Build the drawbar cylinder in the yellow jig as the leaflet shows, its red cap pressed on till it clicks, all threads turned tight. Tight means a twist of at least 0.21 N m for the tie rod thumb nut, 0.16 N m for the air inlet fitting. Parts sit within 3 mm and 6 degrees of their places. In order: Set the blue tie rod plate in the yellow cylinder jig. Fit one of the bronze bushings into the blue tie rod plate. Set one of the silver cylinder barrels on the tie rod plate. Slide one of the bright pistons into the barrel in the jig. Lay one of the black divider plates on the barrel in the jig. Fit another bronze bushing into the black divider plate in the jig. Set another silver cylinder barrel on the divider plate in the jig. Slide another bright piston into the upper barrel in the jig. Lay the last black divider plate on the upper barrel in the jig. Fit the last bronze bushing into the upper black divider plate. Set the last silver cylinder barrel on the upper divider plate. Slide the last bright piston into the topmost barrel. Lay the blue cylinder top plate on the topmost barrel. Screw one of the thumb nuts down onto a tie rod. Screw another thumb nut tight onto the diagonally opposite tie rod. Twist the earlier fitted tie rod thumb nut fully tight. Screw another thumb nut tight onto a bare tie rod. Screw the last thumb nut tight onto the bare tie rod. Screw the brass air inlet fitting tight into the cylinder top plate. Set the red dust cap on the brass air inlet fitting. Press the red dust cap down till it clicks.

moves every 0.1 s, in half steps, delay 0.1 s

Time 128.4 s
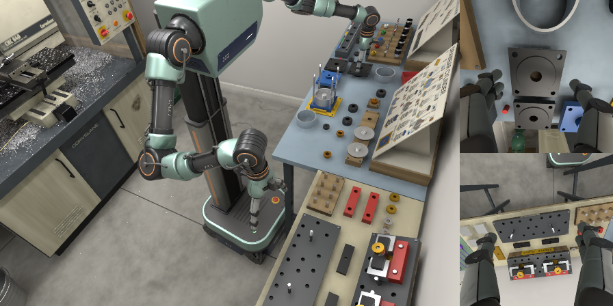C548 R496691369511599495558498581126t500425646i512574647m488574647e421665396 L630743594499600500451500413109t500564646i512438647m488438647e557654587

L497526499
hold
L496502500
hold
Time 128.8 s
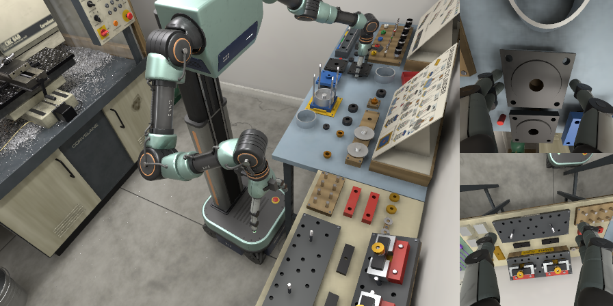C548 R496691369511599495558498581126t500425646i512574647m488574647e421665396 L630747593500600500450500413109t500564646i512438647m488438647e558655584

hold
Lt500495500i500503500m500503500
Lt500488500i500510500m500511500
Li500510500
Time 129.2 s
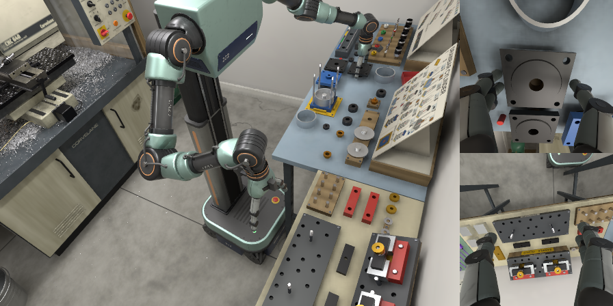C548 R496691369511599495558498581126t500425646i512574647m488574647e421665396 L630747593500600500451500413105t500561646i512439647m488440647e558655584

Lt500492499i500510499m500511499
Lt500498501i500503501m500504501
Lt500482501i500513501m500514501
Lt500466499i500523500m500524500
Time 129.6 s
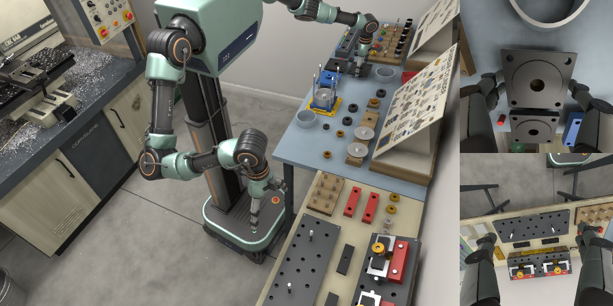C548 R496691369511599495558498581126t500425646i512574647m488574647e421665396 L630747593500600500451500413094t500557646i512445647m488445647e558655584

Lt500463497i500527499m500528499
Lt500461496i500530498m500531498
Lt500461495i500531498m500532498
L498494501
L498480501
L498462497
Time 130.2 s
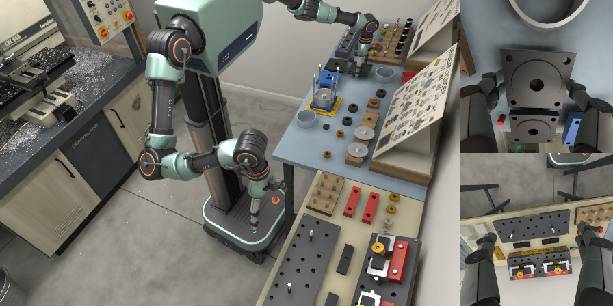C548 R496691369511599495558498581126t500425646i512574647m488574647e421665396 L630747593499600500451500413093t500556646i512445647m488445647e557655585

L491444482500502500500
L480434463500504500500
L469430441500508500500
L462432425500508500500
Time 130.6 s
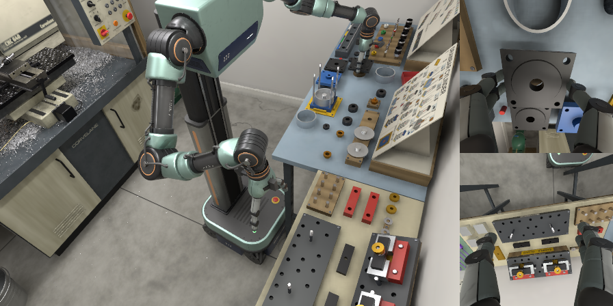C548 R496691369511599495558498581126t500425646i512574647m488574647e421665396 L627734586500600501448500415093t500556646i512445647m488445647e552649596

L459434417500508500500
L460434414498508501500
L461432416498510501500
L461432419498510501500
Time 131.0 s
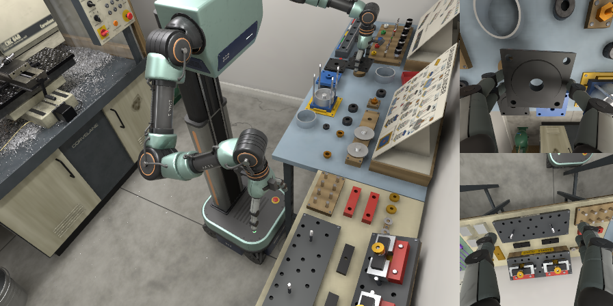C548 R496691369511599495558498581126t500425646i512574647m488574647e421665396 L619721568500600501442500418093t500556646i512445647m488445647e551639604

L462434420498508501500
L461434419497508499500
L461432419499508498500
L462434420500508500500
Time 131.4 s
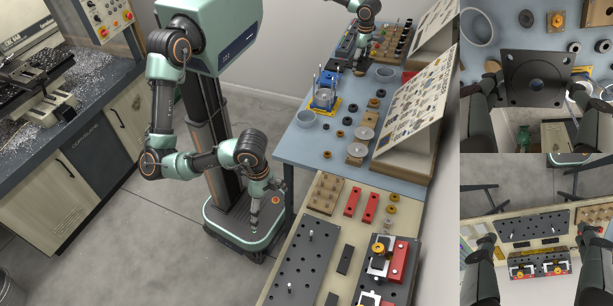C548 R496691369511599495558498581126t500425646i512574647m488574647e421665396 L612709553500600500438500422093t500556646i512445647m488445647e554634605

L466442427498508501500
L470452439498506501500
L478474460500504500500
L487492478
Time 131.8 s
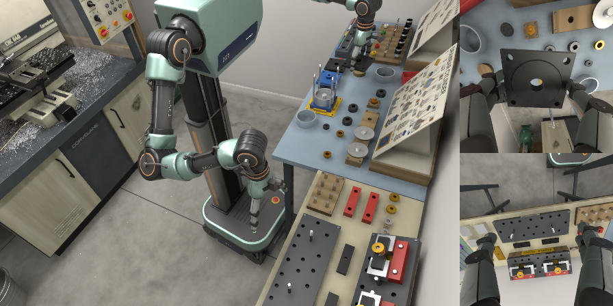C548 R496691369511599495558498581126t500425646i512574647m488574647e421665396 L605698538500600500434500425093t500556646i512445647m488445647e554643599

L493500492
hold
hold
hold
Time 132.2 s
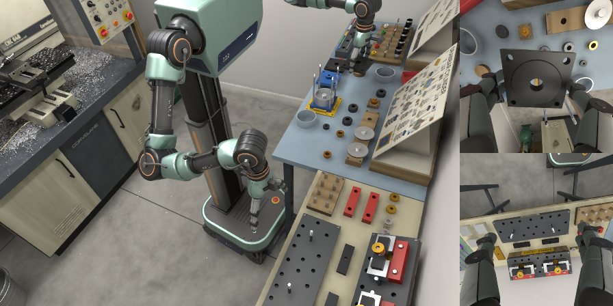C548 R496691369511599495558498581126t500425646i512574647m488574647e421665396 L604699537500600500434500425093t500556646i512445647m488445647e553646598

L497496499
hold
B499496504
B495485514
B490470528
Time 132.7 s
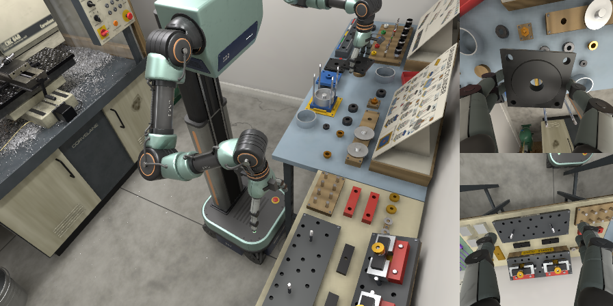C548 R497691369510599495558498582126t500425646i512574647m488574647e421665394 L604699538500600500435500424093t500556646i512445647m488445647e550646598

B486457540
B483450546
B483449547
R496500498 B485455542
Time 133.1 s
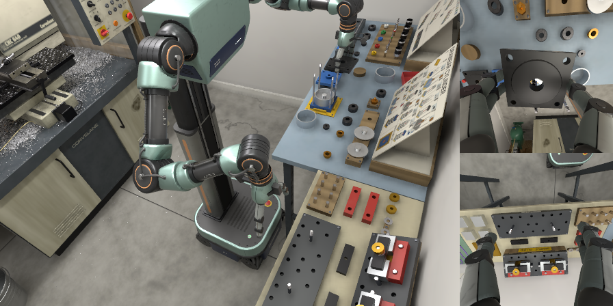C548 R496691361511599497546498589126t500425646i512574647m488574647e418664377 L579698543500600500445500416093t500556646i512445647m488445647e520646596

B489467531
B494483518
hold
hold
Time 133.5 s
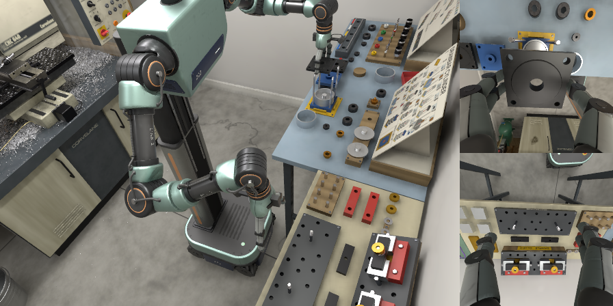C548 R498692357512599498540497592126t500425646i512574647m488574647e420665370 L569699544500600501451501413093t500556646i512445647m488445647e506646593

hold
hold
L490490495500502500500
hold
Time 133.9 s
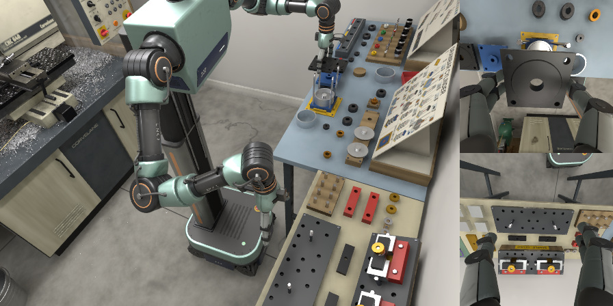C548 R499691359511599497540498591126t500425646i512574647m488574647e419665370 L570699545500600500450500413093t500556646i512445647m488445647e507646594

hold
hold
hold
hold
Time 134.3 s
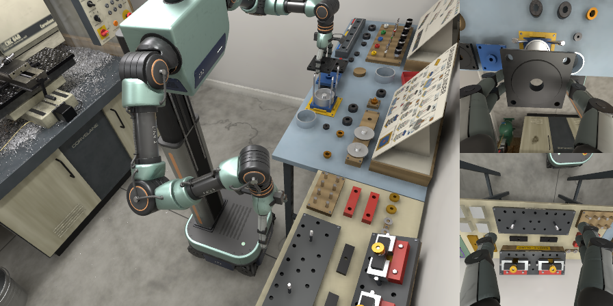C548 R499692358511599497540498591126t500425646i512574647m488574647e419665370 L570699545499600500450500413093t500556646i512445647m488445647e507646593

L497498499
L498500497500498500500
hold
hold
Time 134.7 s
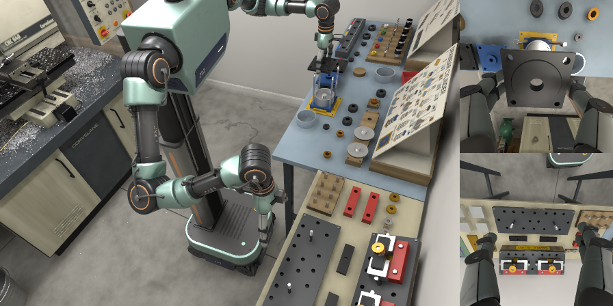C548 R499691358511599497540498591126t500425646i512574647m488574647e419665370 L570700544499600500451500413093t500556646i512445647m488445647e507648592

hold
hold
hold
hold
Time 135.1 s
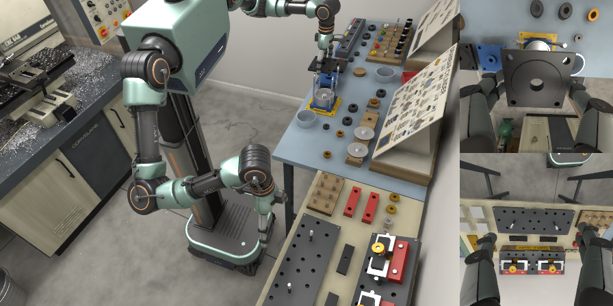C548 R499691358511599497540498591126t500425646i512574647m488574647e419665370 L570700545499600500451500413093t500556646i512445647m488445647e507648592

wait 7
L496496500
hold
L496496500
hold
hold
L504500495
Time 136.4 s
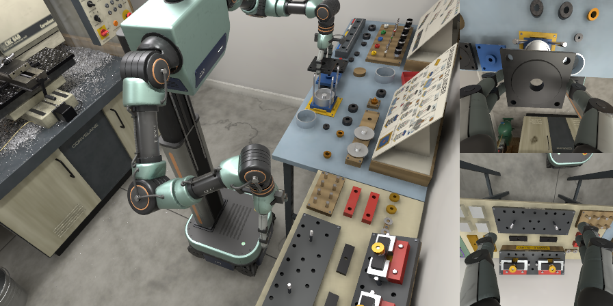C548 R499691358511599497540498591126t500425646i512574647m488574647e419665370 L570700545499600500451500413093t500556646i512445647m488445647e507648592

L513502490
L515504486499500498500
L515504486
L508504490
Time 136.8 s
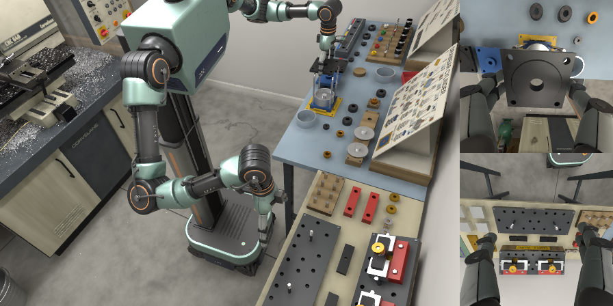C548 R499691358511599497540498591126t500425646i512574647m488574647e419665370 L573702542500600500451499413093t500556646i512445647m488445647e508655586

L500502496
L496506500
L497510502
L497514502
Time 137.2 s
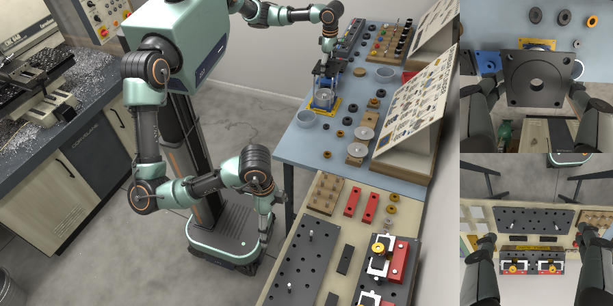C548 R499691358511599497540498591126t500425646i512574647m488574647e419665369 L574704542500600499451499413093t500556646i512445647m488445647e507657584

L498514501
L497512499
L497508499
L496504500
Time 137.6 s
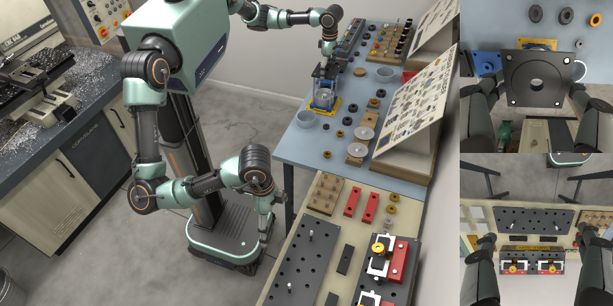C548 R499691358511599497540498591126t500425646i512574647m488574647e419665370 L574707542500600500451499413093t500556646i512445647m488445647e506659583

hold
hold
hold
L498508501
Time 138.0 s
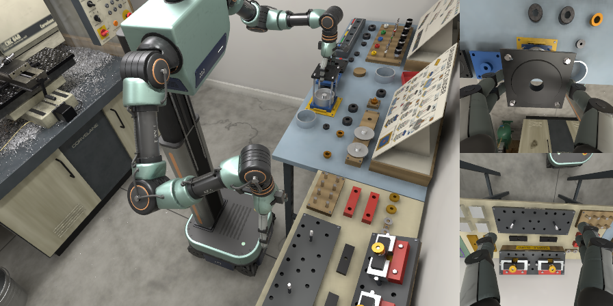C548 R499691358511599497540498591126t500425646i512574647m488574647e419665370 L574708542500600500451500413093t500556646i512445647m488445647e506659583

L498524501
L497540499
L497550499
L497556499
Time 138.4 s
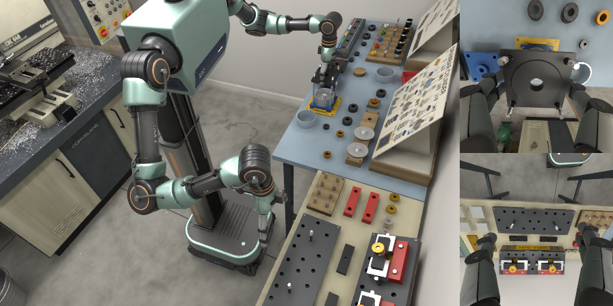C548 R499691358511599497540498591126t500425646i512574647m488574647e419665370 L574718542500600500451499413093t500556646i512445647m488445647e504664579

L497556499
L498554501
L497552502
L497546499
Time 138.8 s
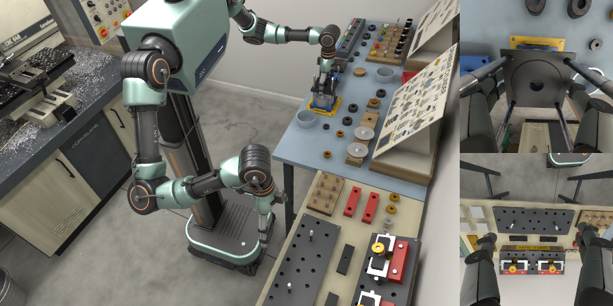C548 R499691358511599497540498591126t500425646i512574647m488574647e419665370 L574731542500600499451499413093t500556646i512445647m488445647e501669574

L497536499
L498522501
L498512501
L497504499
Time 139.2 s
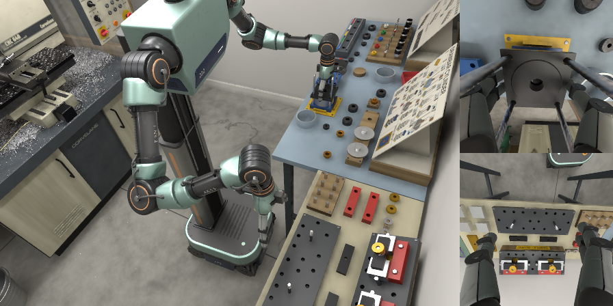C548 R499691358511599497540498591126t500425646i512574647m488574647e419665370 L574736542500600500451499413093t500556646i512445647m488445647e500671571

L497498499
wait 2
L498500501t500480500i500516500m500516500
Lt500499500i500500501m500500501
Lt500501500i500498500m500498500
L498498501t500502500i500498500m500498500
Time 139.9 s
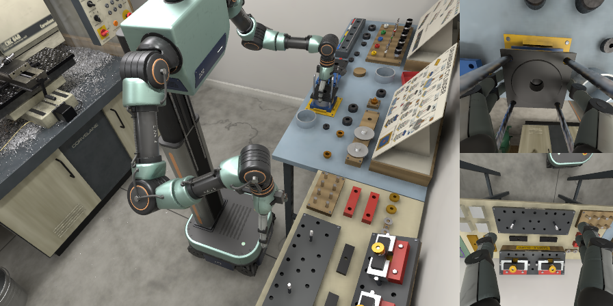C548 R498691358511599497540498591126t500425646i512574647m488574647e419665370 L574736542500600500451500413096t500557646i512444647m488444647e500672571

Lt500503500i500497500m500497500
L498494501t500507500i500494500m500494500
L498484501t500505500i500495500m500496500
L497474499t500502500i500499500
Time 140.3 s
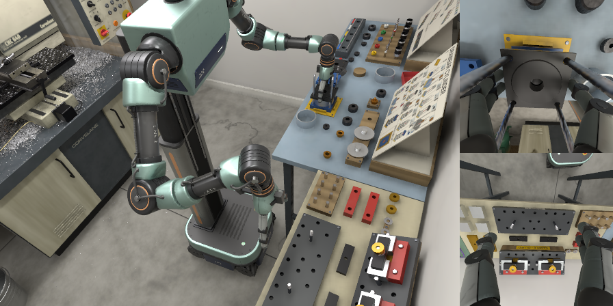C548 R499692358511599497540498591126t500425646i512574647m488574647e419665370 L574735542500600500451500413107t500563646i512439647m488439647e500671571

L497470502
L498470501t500499500
L498480501
hold
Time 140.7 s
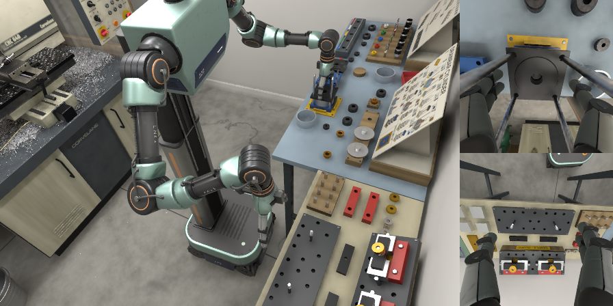C548 R499691358511599497540498591126t500425646i512574647m488574647e419665370 L574729542500600500451500413107t500563646i512439647m488438647e501669574

hold
hold
hold
L498480501t500496500i500502500m500503500
L498458501t500488500i500510500m500511500
